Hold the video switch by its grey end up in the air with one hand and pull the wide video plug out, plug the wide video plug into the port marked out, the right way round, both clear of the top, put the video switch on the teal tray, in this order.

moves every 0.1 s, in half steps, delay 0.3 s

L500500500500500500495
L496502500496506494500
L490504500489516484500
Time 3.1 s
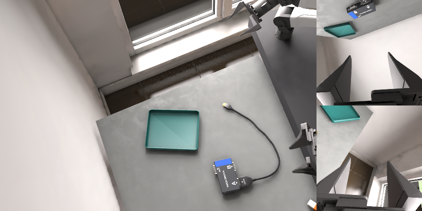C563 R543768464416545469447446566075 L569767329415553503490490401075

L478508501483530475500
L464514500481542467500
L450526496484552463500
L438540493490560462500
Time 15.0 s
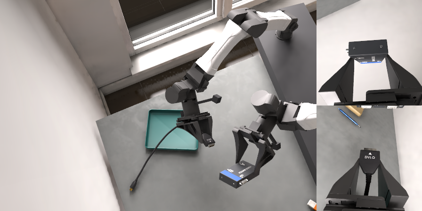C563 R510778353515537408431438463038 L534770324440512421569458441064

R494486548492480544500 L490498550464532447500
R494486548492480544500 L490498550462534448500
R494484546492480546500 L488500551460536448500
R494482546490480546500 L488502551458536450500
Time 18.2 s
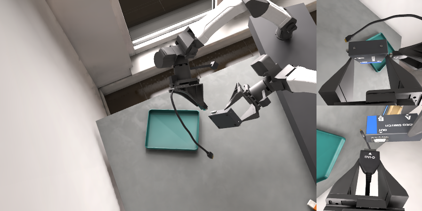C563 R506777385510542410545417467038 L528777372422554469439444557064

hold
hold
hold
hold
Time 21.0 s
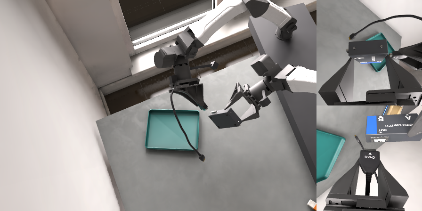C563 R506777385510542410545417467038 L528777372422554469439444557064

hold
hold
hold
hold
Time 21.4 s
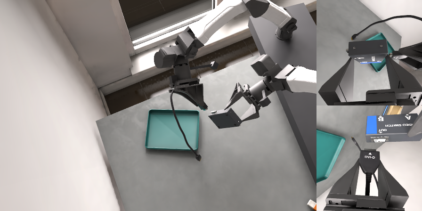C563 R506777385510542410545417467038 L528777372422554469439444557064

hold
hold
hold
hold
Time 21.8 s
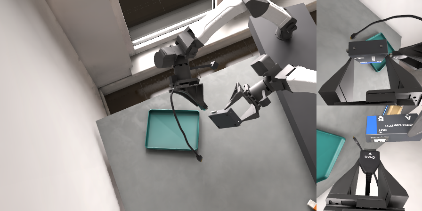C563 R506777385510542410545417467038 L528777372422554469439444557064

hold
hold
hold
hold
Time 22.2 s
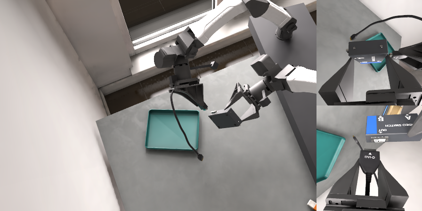C563 R506777385510542410545417467038 L528777372422554469439444557064

hold
hold
hold
hold
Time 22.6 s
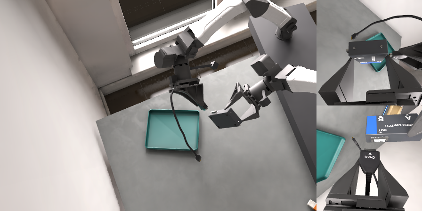C563 R506777385510542410545417467038 L528777372422554469439444557064

hold
hold
hold
hold
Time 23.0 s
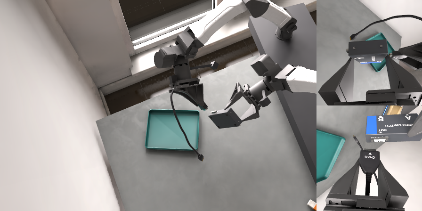C563 R506777385510542410545417467038 L528777372422554469439444557064

hold
hold
hold
hold
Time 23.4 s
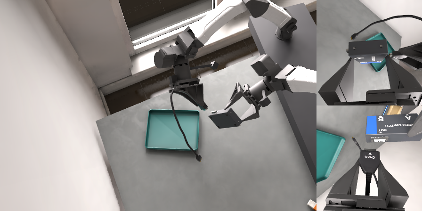C563 R506777385510542410545417467038 L528777372422554469439444557064

hold
hold
hold
hold
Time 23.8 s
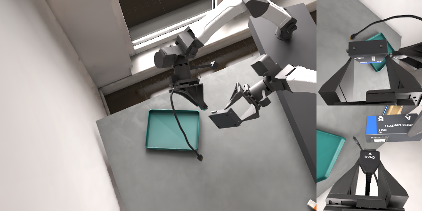C563 R506777385510542410545417467038 L528777372422554469439444557064

hold
hold
hold
R512490496496492506500
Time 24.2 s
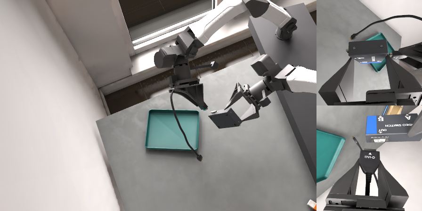C563 R506777385510542410545417467038 L528777372422554469439444557064

R524484495492486508500
R532482495490482510500
R530482493491484512500
R522486491492488510500
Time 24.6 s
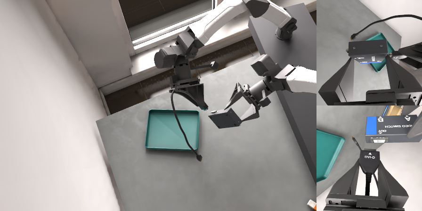C563 R507776385512541410549418469038 L528777372422554469439444557064

R514492489494494508500
R508494492496496504500
hold
hold
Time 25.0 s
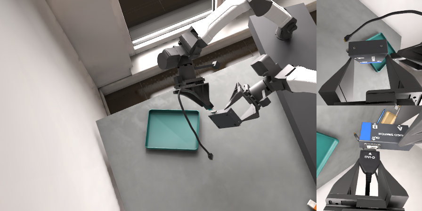C563 R511775383516540410555421475038 L528777372422554469439444557064

hold
hold
hold
hold
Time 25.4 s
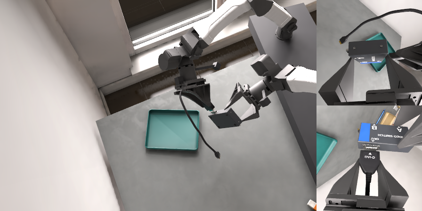C563 R511775383516539410556421475038 L528777372422554469439444557064

hold
hold
hold
R502494498
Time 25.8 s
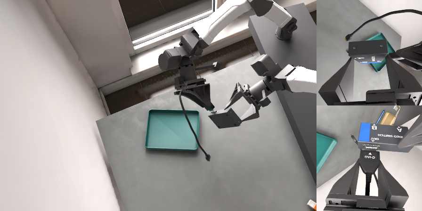C563 R511775383516539410556421475038 L528777372422554469439444557064

hold
hold
hold
hold
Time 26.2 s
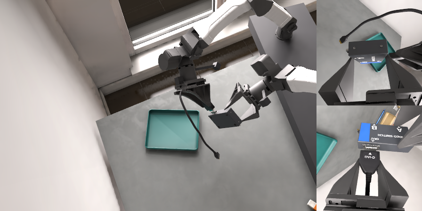C563 R511775383516539410556421475038 L528777372422554469439444557064

hold
hold
hold
hold
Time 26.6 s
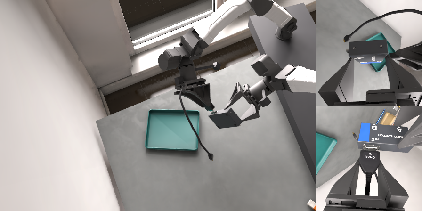C563 R511775383516539410556421476038 L528777372422554469439444557064

hold
hold
hold
hold
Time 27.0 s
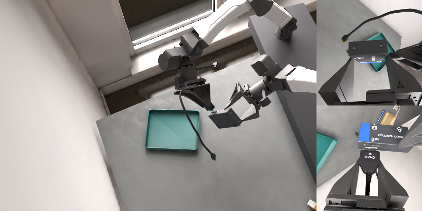C563 R511775383516539410556421476038 L528777372422554469439444557064

hold
hold
hold
hold
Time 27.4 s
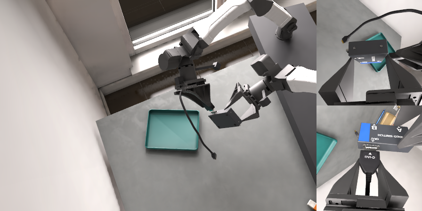C563 R511775383516539410556421476038 L528777372422554469439444557064

hold
hold
hold
hold
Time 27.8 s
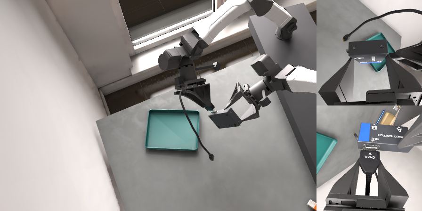C563 R511775383516539410556421476038 L528777372422554469439444557064

R502494498498500500500 L496492500498502502500
R502492498 L496492500496502502500
R502492498498500498500 L496490502496502504500
R502494498498500498500 L494490502
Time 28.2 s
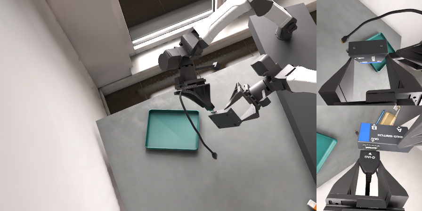C563 R511775383516539410556421475038 L528777372422554470439444557064

hold
hold
hold
L494488500
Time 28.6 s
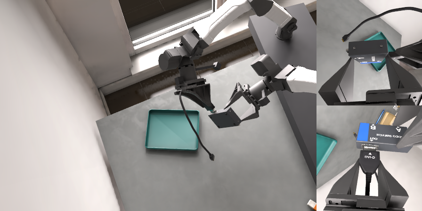C563 R512775383516539409555420475038 L528777372422554470440445558064

L494488502500500506500
R502494500498498502500 L494488502500500508500
R502496500 L494488502
hold
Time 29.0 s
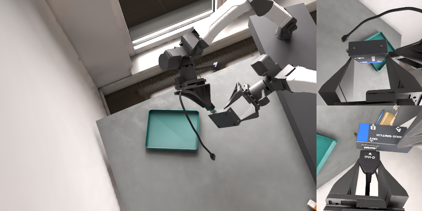C563 R512775383516539409555420475038 L527777372421554470440445558064

hold
hold
hold
hold
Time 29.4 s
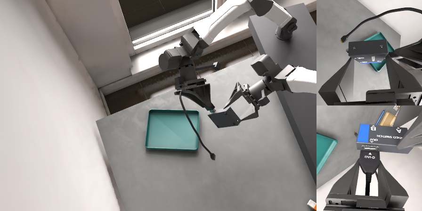C563 R512775383516540410555420475038 L527777372421554470441445559064

R506496500500498498500 L490482504504498510500
R510496500 L486476509509500514500
R512498499502496496500 L483470515513500517500
R516502499502496494500 L479464521517500521500
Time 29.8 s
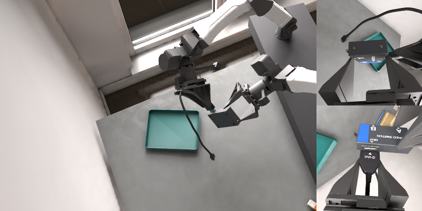C563 R512775383516540410555420475038 L527777372421553470441444558064

R520504499502496490500 L475456527519498525500
R524508499503496488500 L471450531523498529500
R524508499503496488500 L471448531
L471448529523498529500
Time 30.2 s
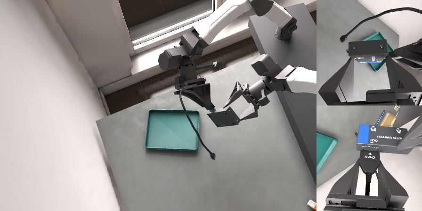C563 R512775383516540410556421475038 L527776373420553472442443558064

hold
R524508501
hold
L471450529525498533500
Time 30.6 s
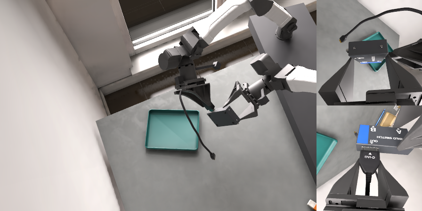C563 R512775383517540410555420475038 L527776373420553472441443558064

R528512501505494486500 L467440533530498539500
R534514501505494484500 L462428542536498545500
R540516500507494480500 L456414548542498550500
R546520500509494478500 L450402552548498556500
R548522500511492476500 L446390556553498562500
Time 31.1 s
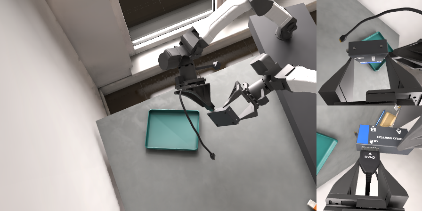C563 R512775383517540410555421475038 L527776374420553472442442557064

R550522500511492476500 L446384556555498564500
R550522502 L446382558557498566500
R548520502 L448388554553498562500
R536514500507494482500 L458414542540498548500
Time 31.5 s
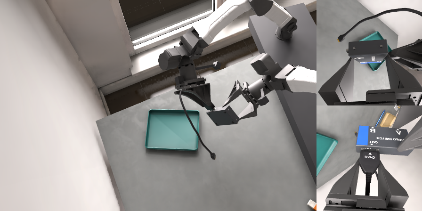C563 R513776383518540410554420475038 L526775374419553473443440556064

R522506499503496488500 L471444525525498533500
R510498500500498494500 L488472506509496518500
R500492500498500500500 L502494492496496504500
R494490498496500502500 L509504484490496496500
R492488498494500504500 L513508479486498493500
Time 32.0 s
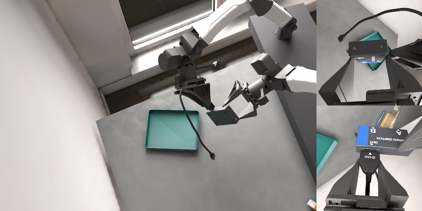C563 R512775383517540410555421475038 L526776374419553473443441557064

R492488498 L513508479486498493500
L511506484
R498490498496500500500 L506498492492498498500
R504492498496498498500 L500492496496498502500
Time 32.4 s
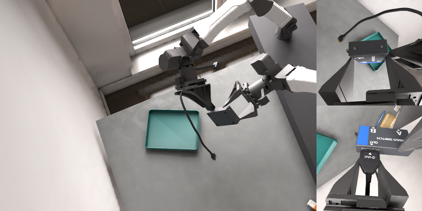C563 R511775383516540410556421475038 L527777373420553471441443558064

R504494498 L498490496498498502500
hold
L500492498
hold
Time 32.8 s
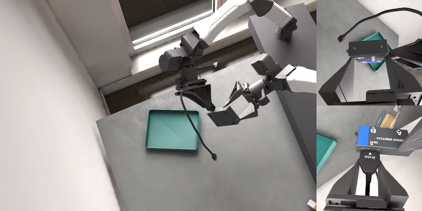C563 R512775383516540410556421475038 L527776373420553471441443557064

hold
hold
R502492498498498500522
hold
hold
